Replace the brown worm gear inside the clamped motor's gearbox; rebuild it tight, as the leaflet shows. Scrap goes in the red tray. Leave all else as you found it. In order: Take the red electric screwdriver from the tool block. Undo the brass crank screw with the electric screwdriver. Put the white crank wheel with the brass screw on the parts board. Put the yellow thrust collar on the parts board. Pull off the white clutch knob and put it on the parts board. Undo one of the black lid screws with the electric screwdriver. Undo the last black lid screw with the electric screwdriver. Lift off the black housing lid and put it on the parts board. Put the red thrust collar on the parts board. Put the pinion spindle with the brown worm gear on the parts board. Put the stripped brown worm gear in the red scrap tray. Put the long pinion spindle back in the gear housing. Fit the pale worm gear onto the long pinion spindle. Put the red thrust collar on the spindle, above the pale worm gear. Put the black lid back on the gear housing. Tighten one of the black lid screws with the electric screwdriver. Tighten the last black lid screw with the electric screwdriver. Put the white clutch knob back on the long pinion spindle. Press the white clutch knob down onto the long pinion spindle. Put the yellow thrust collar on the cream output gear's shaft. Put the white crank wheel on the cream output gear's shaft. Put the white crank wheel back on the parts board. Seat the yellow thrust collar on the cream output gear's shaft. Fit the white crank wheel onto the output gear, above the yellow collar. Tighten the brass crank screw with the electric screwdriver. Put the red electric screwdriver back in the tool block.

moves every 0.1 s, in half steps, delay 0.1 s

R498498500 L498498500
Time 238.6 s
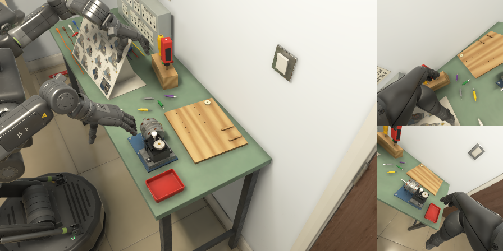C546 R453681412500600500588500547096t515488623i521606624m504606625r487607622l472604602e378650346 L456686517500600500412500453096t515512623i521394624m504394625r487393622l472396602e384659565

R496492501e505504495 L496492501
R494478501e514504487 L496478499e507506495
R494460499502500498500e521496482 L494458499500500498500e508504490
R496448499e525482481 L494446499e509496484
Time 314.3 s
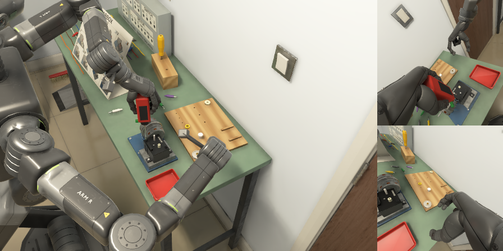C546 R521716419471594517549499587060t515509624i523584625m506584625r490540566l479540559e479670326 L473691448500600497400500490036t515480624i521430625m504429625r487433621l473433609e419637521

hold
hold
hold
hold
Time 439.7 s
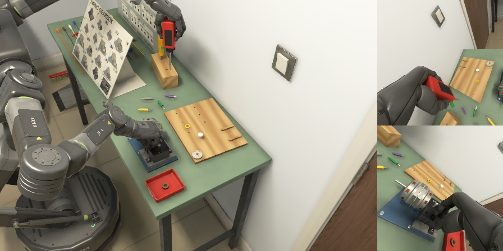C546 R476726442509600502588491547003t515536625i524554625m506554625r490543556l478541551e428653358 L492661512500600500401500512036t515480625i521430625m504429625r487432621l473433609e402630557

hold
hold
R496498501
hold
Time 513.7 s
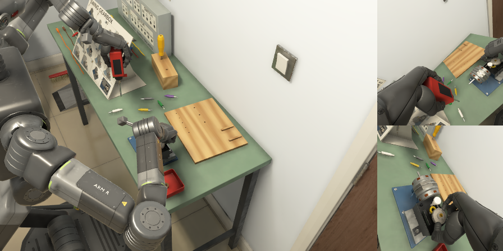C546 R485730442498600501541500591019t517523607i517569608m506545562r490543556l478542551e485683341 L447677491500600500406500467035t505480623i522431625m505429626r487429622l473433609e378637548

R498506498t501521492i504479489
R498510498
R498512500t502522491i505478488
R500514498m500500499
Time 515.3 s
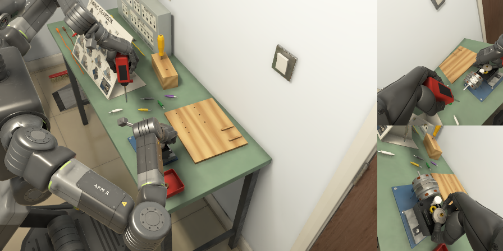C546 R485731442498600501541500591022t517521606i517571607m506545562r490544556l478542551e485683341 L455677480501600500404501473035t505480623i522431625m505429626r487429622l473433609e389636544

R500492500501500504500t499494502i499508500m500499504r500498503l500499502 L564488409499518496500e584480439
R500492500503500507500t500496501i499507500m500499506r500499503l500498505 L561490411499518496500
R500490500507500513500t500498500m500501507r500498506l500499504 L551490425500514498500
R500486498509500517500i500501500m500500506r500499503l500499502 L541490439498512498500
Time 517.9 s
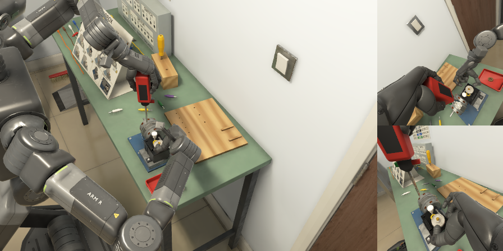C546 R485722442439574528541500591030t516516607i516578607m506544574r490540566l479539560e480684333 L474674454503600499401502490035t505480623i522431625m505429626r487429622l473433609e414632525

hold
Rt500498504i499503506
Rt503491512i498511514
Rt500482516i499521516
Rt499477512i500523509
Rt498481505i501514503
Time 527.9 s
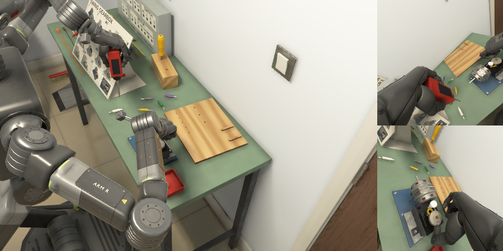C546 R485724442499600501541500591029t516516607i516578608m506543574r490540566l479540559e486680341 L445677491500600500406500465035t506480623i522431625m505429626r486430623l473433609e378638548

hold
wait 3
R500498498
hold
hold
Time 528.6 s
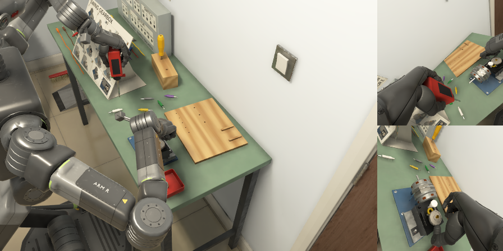C546 R485725442500600500541500591029t516516607i516578608m506543574r490540566l478539559e486680341 L445677491500600500406500465035t506480623i522431625m505429626r486430623l473433609e378638548

hold
R500498498500500498500
Lt507461487r501507498
hold
R498498500
hold
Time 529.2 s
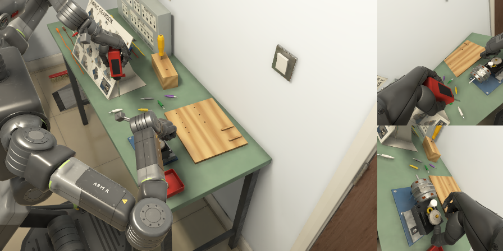C546 R485725442500600500541500591029t516516607i516578608m506543574r490540566l478539559e486680341 L445677491500600500406500465035t506480623i522431625m505429626r487430623l473433609e378638548

hold
R498506500
R498514500
R498528500
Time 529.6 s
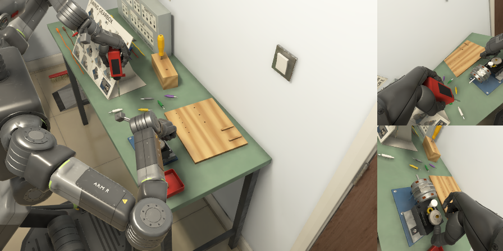C546 R485725442500600500541500591029t516516607i516578608m506543574r490540566l478539559e486680341 L445677491500600500406500465035t505480623i522431625m505429626r487430623l473433609e378638548

R500534502
R498530502
R498516500
hold
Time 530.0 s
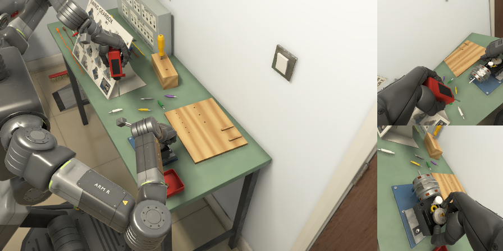C546 R485731442500600500541500591029t516516607i516578608m506543574r490540566l478539559e485683341 L445677491500600500406500465035t505480623i522431625m505429626r487430623l473433609e378638548

hold
hold
Rt501505499i501495500
hold
Ri500495500
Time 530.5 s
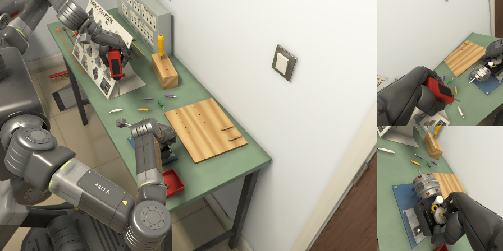C546 R485732442500600500541500591026t516518606i517575608m506543574r490540566l478539559e485683341 L445677491500600500406500465035t505480623i522431625m505429626r487430623l473433609e378638548

Rt500503500i500495500
Ri500495500
Ri501495500
Rt500504499i501494498m500500499r500500499l500500499
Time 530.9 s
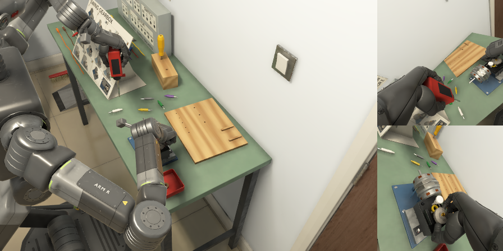C546 R485732442500600500541500591021t516521606i517570608m506543574r490540566l478539559e485683341 L445677491500600500406500465035t505480623i522431625m505429626r487430623l473433609e378638548

Rt501512496i502488494m500500497r500500497l500500497
Rt502518494i503483491l501500497
Rm500500497r500500497
Rt502519493i503482492m500500497r500500497l501501498
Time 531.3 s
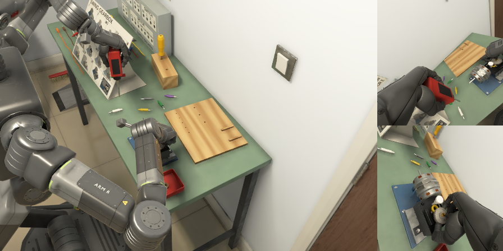C546 R485732442500600500541500591018t516523606i517568606m506543571r490540563l479540557e485683341 L445677491500600500406500465035t505480623i522431625m505429626r487430623l473433609e378638548

Rm500500497l501501498
Rm500500497r500500497l500500498
Rm500500497r500500497l500500498
hold
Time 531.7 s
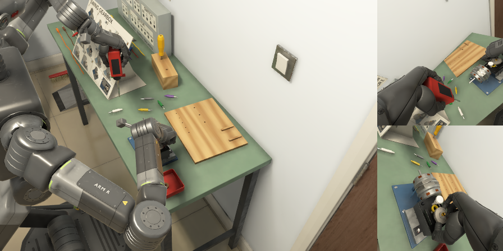C546 R485732442500600500541500591017t516524606i517569607m506543568r490540560l479540554e485683341 L445677491500600500406500465035t505480623i522431625m505429626r487430623l473433609e378638548

Rt502518494m500500497r500501497l500501498
R498492500e504490501
R498486500
R500482500m500501498r500501499l500501498
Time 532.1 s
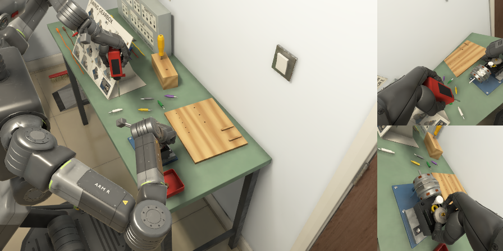C546 R485731442500600500541500591018t516524606i517569607m506543565r490541557l478541552e485683341 L445677491500600500406500465035t505480623i522431625m505429626r487430623l473433609e378638548

R500478500500500500500
R498474500
R498472500t502519491m500501499r499501499
R498476498
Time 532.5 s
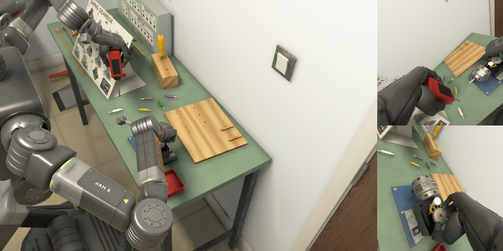C546 R485729442500600500541500591018t517524607i517569608m506544563r490542557l478542551e486681342 L445677491500600500406500465035t505480623i522431625m505429626r487430623l473433609e378638548

R498470500i504480489r499501499
R498466500
R495478497
R498482498498502502500t502518494i504481491
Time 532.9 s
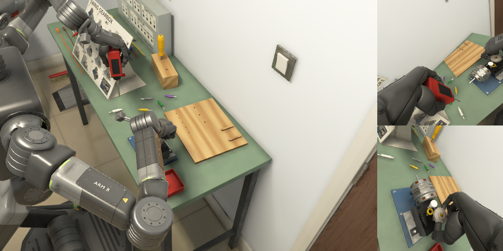C546 R485725442500600500541500591018t517524606i517569608m506545562r489543556l478542550e486680342 L445677491501600500406501465035t505480623i522431625m505429626r487430623l473433609e378638548

R504478499500504502500
R523480502500508500500
R547486501500512500500
R570494503500514500500
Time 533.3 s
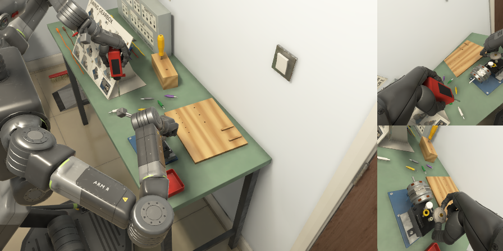C546 R488721443500600500544500590018t517524606i520569608m506545562r489543556l478542550e487678342 L445677491500600500406500465035t505480623i522431625m505429626r487430623l473433609e378638548

R584504503500516500500
R590522503500514498500
R586542504500512500500
R576564502500508500500
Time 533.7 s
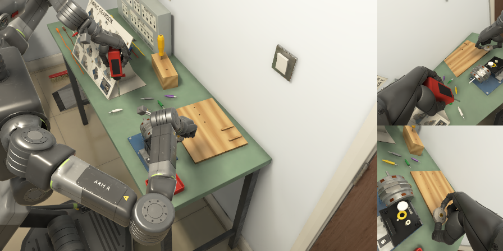C546 R504724443500600500553500585018t517524606i520569608m506545562r489543556l478542550e488678343 L445677491500600500406500465035t505480623i522431625m505429626r487430623l473433609e378638548

R563576500500506498500e499522514
R549578501e499522514
R539572501
R524558499
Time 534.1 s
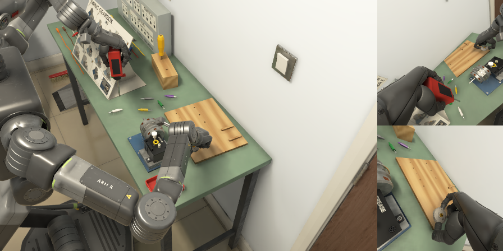C546 R517738444500600499556501583018t517524606i520569608m506545562r489543556l478542550e488682346 L445677491500600500406500465035t505480623i522431625m505429626r487430623l473433609e378638548

R512544500
R504528499
R500514500500502500500 Lt506462487i499520493r501508498
R498504498t504518493i501481490
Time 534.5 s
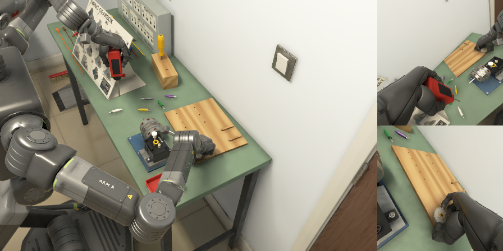C546 R520747444500600500556500583018t517524606i520569608m506545562r489543556l478542550e487686348 L445677491500600500406500465035t505480623i522431625m505429626r487430623l473433609e378638548

hold
hold
hold
hold
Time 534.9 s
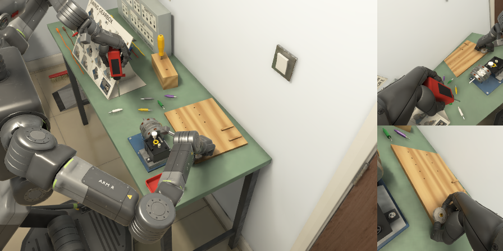C546 R519747444500600500556501583018t520524606i517568607m506545562r489543556l478542550e487687348 L445677491500600500406500465035t504480623i522431625m505429626r487429623l473433609e378638548

Rt500512497i502488496
R498498500t500502500i500498500
Rt500499500i500501500
Rt500499499i500501500 Lt508462487
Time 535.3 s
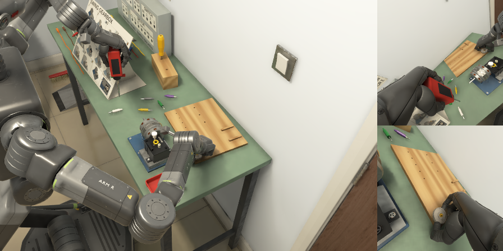C546 R519747444500600500556501583019t520523607i517569608m506545562r489543556l478542550e487687348 L445677491500600500406500465035t504480623i522431625m505429626r487429623l473433609e378638548

Rt500498500i500501500
Rt500497500i500502500
Rt498493501i499508500m500499503r500499502l500499502
Rt496492501i499510500m500498507r500499504l500499503
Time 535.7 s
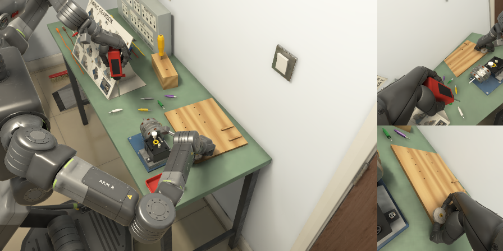C546 R519747444500600500556501583023t520520607i517571607m506545562r489543556l478542550e487687348 L445677491500600500406500465035t505480623i522431625m505429626r487429623l473433609e378638548

Rt495493501i498509500m500498508r501497505l501498506
Rt496495500i499505500m500499507r500499506l501499503
Ri500499500m500500505r500500504
Rr500500504l501499503
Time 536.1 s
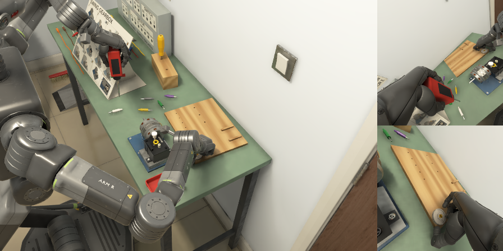C546 R519747444500600499556501583034t515513608i516581607m506543571r490540562l478540555e487686349 L445677491500600500406500465035t505480623i522431625m505429626r487429623l473433609e378638548

Rt501503499i500497500m500501502r500500502
Rr500500502 Lt509462487r501508497
Ri500498501r500500502l500500502
Rt501502499i500498501r500500501
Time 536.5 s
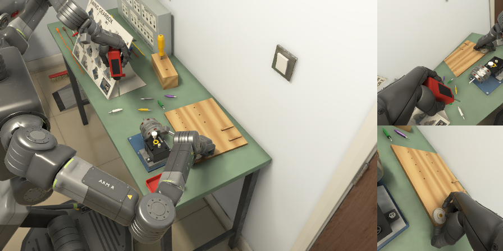C546 R519747444500600500556501583032t516515607i516579607m506544574r490540565l479539558e487687349 L445677491500600500406500465035t505480623i522431625m505429626r487430622l473433609e378638548

R500484500 Lr501506498
R500468500
R500462500t500501500
R498470498i500501500
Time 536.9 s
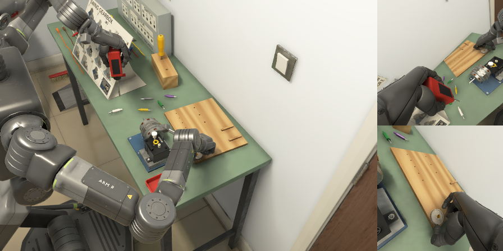C546 R520744444500600500556501583029t516516607i516577608m506544574r490540566l479539559e487686348 L445677491500600500406500465035t505480623i522431625m505429626r487429622l473433609e378638548

R498482498t500499500
Rt500499500
R498498500
hold
hold
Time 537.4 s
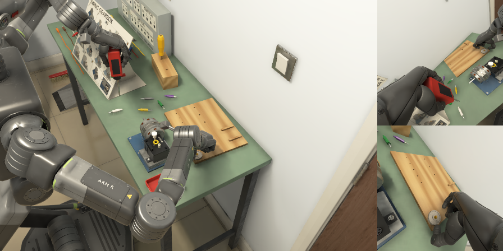C546 R520741444500600500556501583030t516516607i516578608m506544574r490540566l479539559e487684348 L445677491500600500406500465035t505480623i522431625m505429626r487429622l473433609e378638548

Ri500501501
Rt501497506i499505508
Rt501489514i498515515
Rt500480516i499523514
Rt499477510
Ri501509502
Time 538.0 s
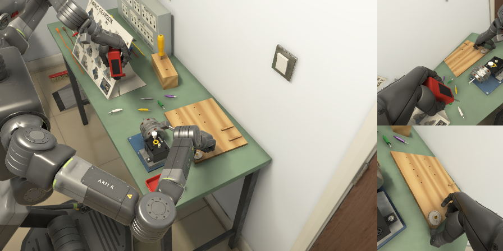C546 R520741444500600499556501583048t517506620i514594622m506544574r490540566l479539559e487684348 L445677491500600500406500465035t505480623i522431625m505429626r487429622l473433609e378638548

Rt499491500i501505500
hold
Rt499498500
hold
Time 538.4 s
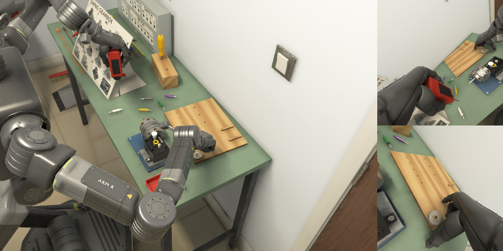C546 R520741444500600500556501583072t516488623i515606624m506544574r490540566l479539559e487684348 L445677491500600500406500465035t505480623i522431625m505429626r487429622l473433609e378638548

hold
R494486499t500504501i500491502
R490474500t500509502i500485502
R482454499502498502500t500514501i500484501
R469442500t500512501i500488500
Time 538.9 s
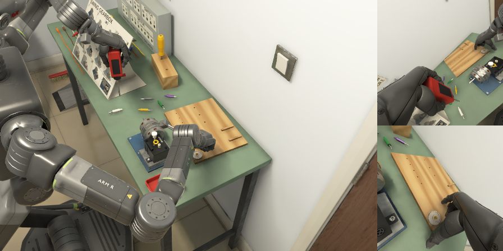C546 R519739444500600500556501583065t515491624i515598625m506544574r490540566l479539559e487684347 L445677491500600500406500465035t505480623i522431625m505429626r487429622l473433609e378638548

R458424502503498504500i500489500
R445416502503498506500t500506499i500488500e506466489
R427420502506494511500t500509499i500488500
R411436503509492515500t500509500i500488500
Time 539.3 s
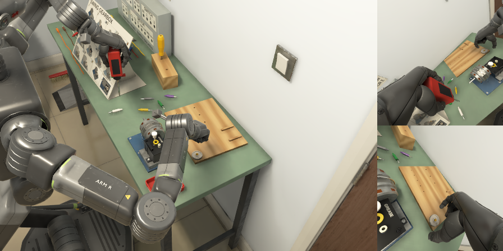C546 R511726444497600502555500583044t515504625i515582625m506544574r490540566l479539559e488679345 L445677491500600500406500465035t505480623i522431625m505429626r487429622l473433609e378638548

R401460502512490518500t500510500i500489500
R403480504512488520500t500511500i500495500
R417496501510490521500t500510500i500495500
R437500502509492517500t500510500
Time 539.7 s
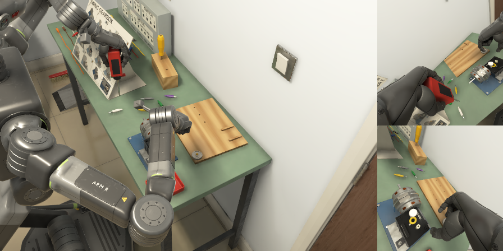C546 R493717445486599508550500587026t515516625i515569626m506544574r490540566l479539559e487677341 L445677491500600500406500465035t505480623i522431625m505429626r487429622l473433609e378638548

R464502501506494511500t500502499i500495499
R484506501503496507500t501514496i502484495m500500498r500500498l500500498
Rt500504500i499500500m499500500r500500501l500500501
Rt500508499i500495499m500500499r500500499l500500499
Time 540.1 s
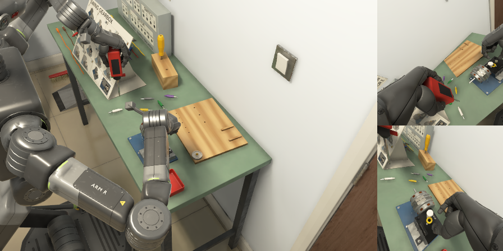C546 R484717445477597512546500589014t516525624i516562624m507544574r490540566l479539559e486678339 L445677491500600500406500465035t505480623i522431625m505429626r487429622l473433609e378638548

Rt499495502i499509503m500500501r500500501l500500501
Rt499498501
Ri499506501
R498502498t500496500i499506500
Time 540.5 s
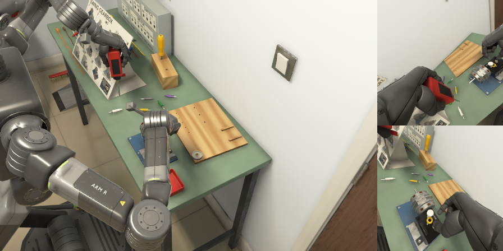C546 R484718445477597512546500589012t515528624i516564625m506544574r490540566l478539559e486678339 L445677491500600500406500465035t505480623i522431625m505429626r487429622l473433609e378638548

R498506500
R496516501
R494524501i500501500
R494526501
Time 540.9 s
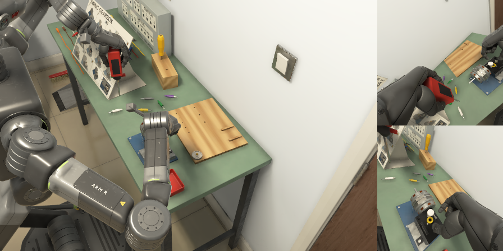C546 R484719446477597512546500589018t515524624i515569625m506544574r490540566l478539559e486679339 L445677491500600500406500465035t505480623i522431625m505429626r487429622l473433609e378638548

R494518501
R496508501
R498502500
hold
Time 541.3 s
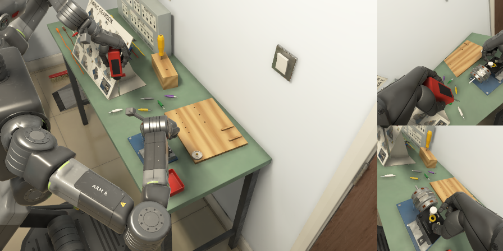C546 R483724446477597512546500589018t515524624i515570625m506544574r490540566l478539559e485681339 L445677491500600500406500465035t505480623i522431625m505429626r487429622l473433609e378638548

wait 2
R496498501t500502500i500498500
R494502503t501508498i501491498m500500499r500500499l501500499
R493506503t500502500i500498500m500500501r499500500l501500500
R493508503t500508498i501492498m500500499r500500498l501500499
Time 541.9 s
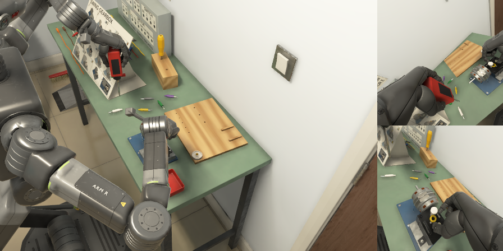C546 R483724446477597512546500589012t515528623i516565625m506544573r490540566l479539559e485681340 L445677491500600500406500465035t505480623i522431625m505429626r487429622l473433609e378638548

R493506503t499498501i499503501m500500501r500500501l500500501
R493506503
R494508501r500500501
R496508501
